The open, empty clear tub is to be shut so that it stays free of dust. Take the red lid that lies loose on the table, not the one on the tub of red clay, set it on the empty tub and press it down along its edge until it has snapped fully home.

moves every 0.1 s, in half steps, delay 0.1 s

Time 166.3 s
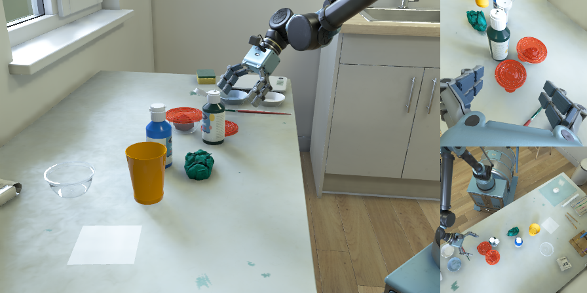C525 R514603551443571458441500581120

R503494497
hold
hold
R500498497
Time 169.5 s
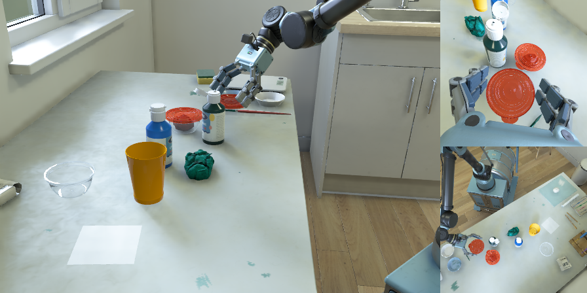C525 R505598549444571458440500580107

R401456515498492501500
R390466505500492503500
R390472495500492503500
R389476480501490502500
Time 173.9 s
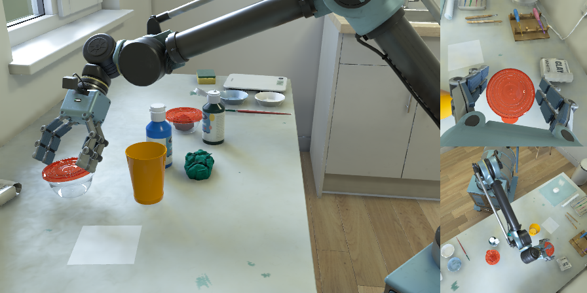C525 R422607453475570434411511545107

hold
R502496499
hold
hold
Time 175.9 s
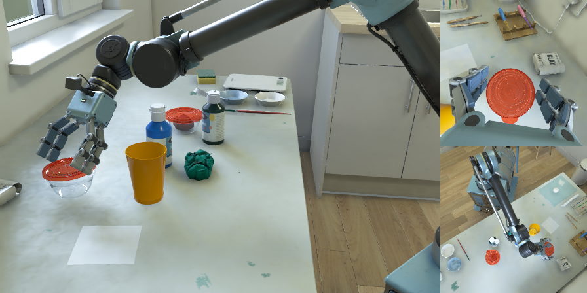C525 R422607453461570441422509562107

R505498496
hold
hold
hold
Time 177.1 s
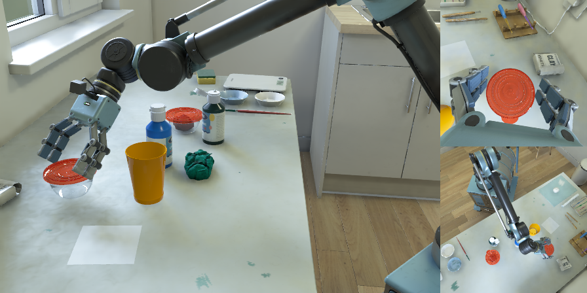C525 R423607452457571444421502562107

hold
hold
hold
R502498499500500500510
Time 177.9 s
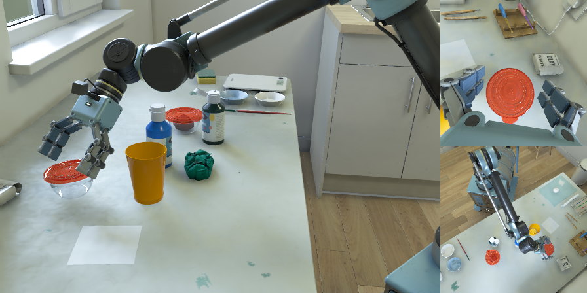C525 R423607452457571444421500562117

R502484499
R502476499498500501473
R501468502497500503500
R503470503497500503460
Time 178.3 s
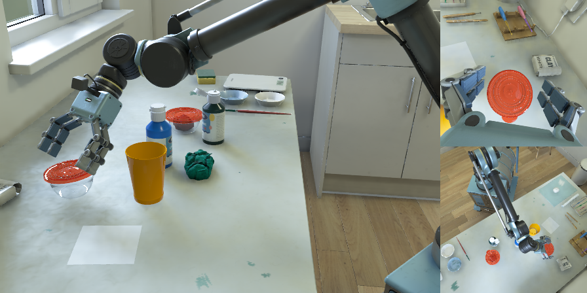C525 R423604453456570444421500562101

R504482505498500501467
R503496503
R503504500
R502506499
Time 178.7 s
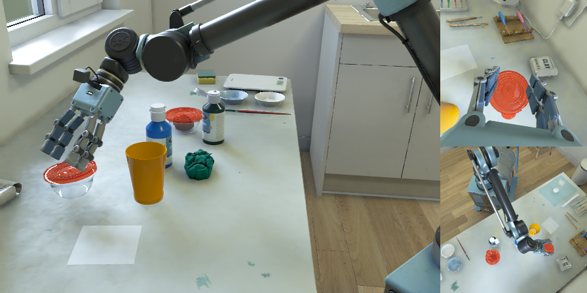C525 R424602454456569443421500562068

hold
hold
hold
R502502499496500495500
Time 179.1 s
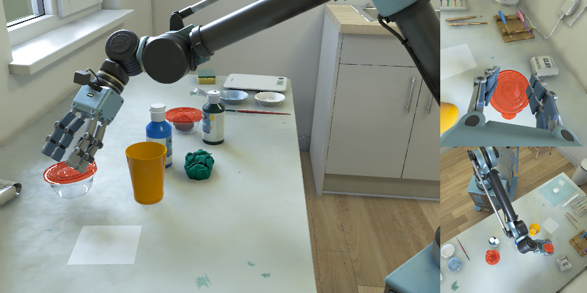C525 R424603454456569443421500562068

R500506500492500491500
R499512498
R499512496499500498500
R499514493503500503500
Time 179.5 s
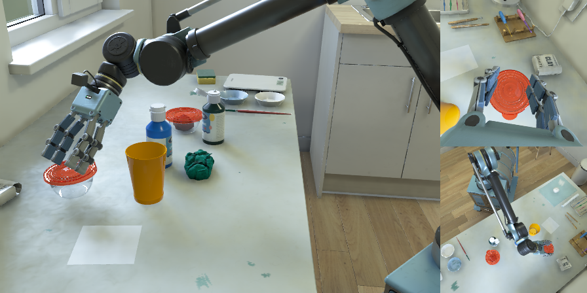C525 R423604454458569441421505562069

R498516494
R496518493504500502500
R498520491
R498520491501500502500
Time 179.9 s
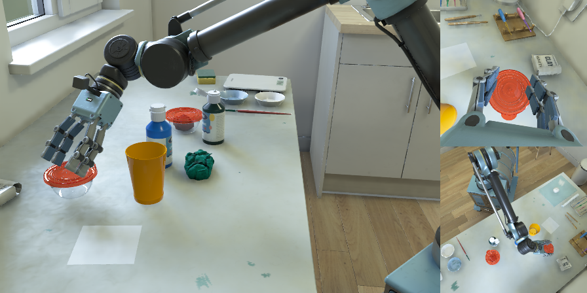C525 R423605453456569443421502562070

R498520491500500500497
hold
hold
R498520494500500500505
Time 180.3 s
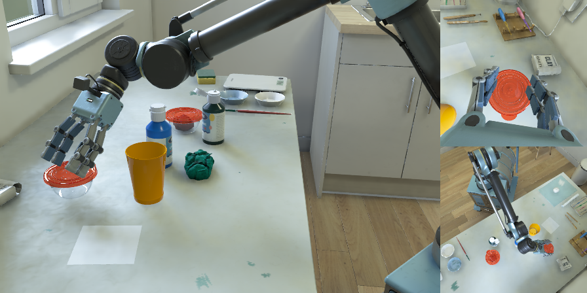C525 R423605453456569443421501562071

hold
hold
R498522491503500500500
R498524491
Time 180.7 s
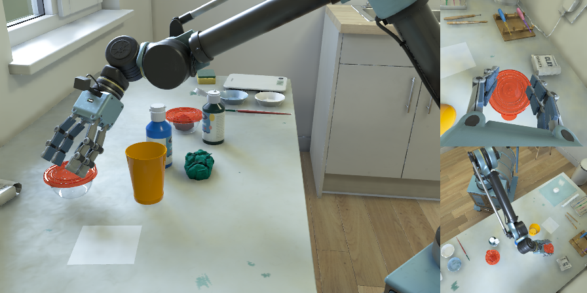C525 R423605453455569443422501562071

hold
hold
R496526493
hold
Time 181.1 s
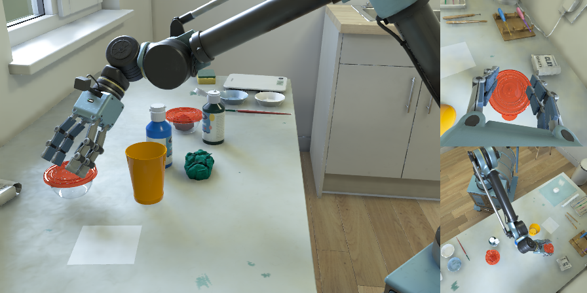C525 R424605453455569443422500562071

hold
R498514494
R497506497503498500510
R499496498501498502506
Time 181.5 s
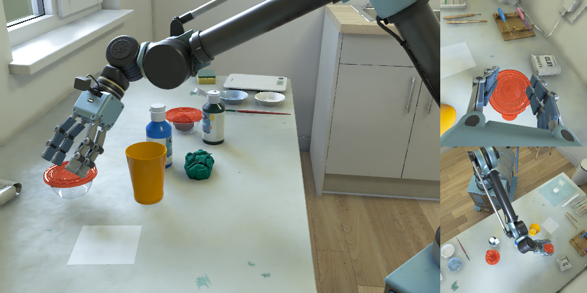C525 R424605453456569443421500562070

R500486500500500500511
R504474502500500500500
R504462502500500500515
R511442509
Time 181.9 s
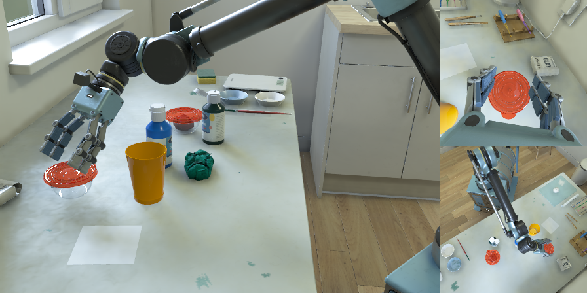C525 R424601454456569443421500562091

R519422518500500500517
R525412529
R526418530501500502509
R522436526
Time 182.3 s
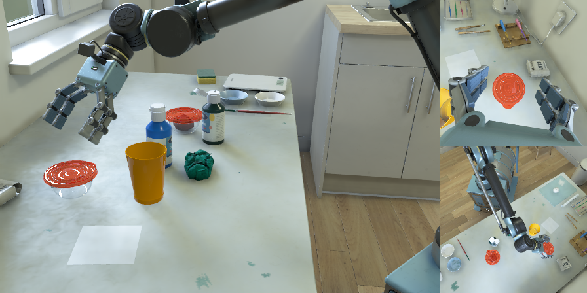C525 R428586459456570443421500562112

R516458515
R505480506
R503490500
hold
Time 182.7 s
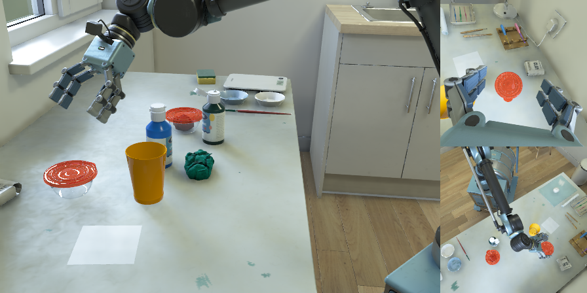C525 R430580461455570444421500562112

hold
hold
hold
hold
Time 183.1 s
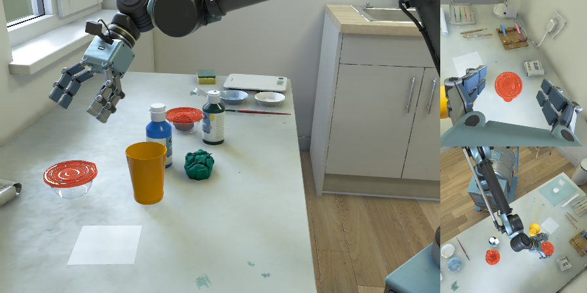C525 R430580461455569444421500562112

hold
hold
hold
hold
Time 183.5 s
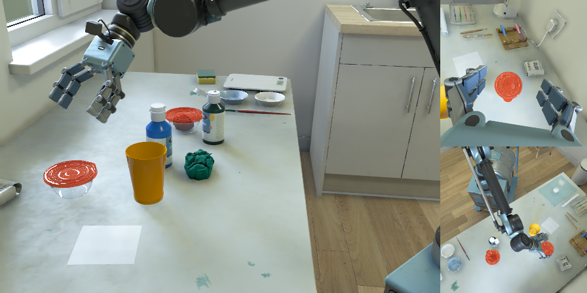C525 R430580461455569444421500562112

hold
hold
hold
hold
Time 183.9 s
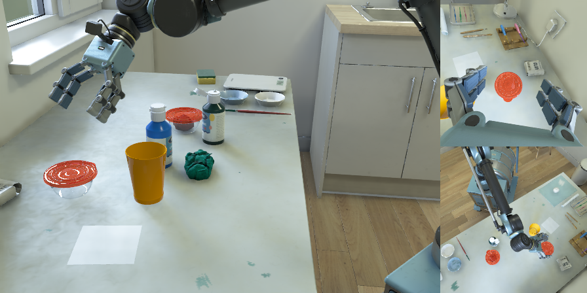C525 R430580461455569444421500562112

hold
hold
hold
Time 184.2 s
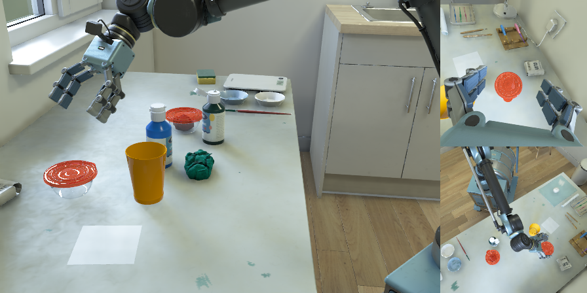C525 R430580461455569444421500562112

R502498499
done
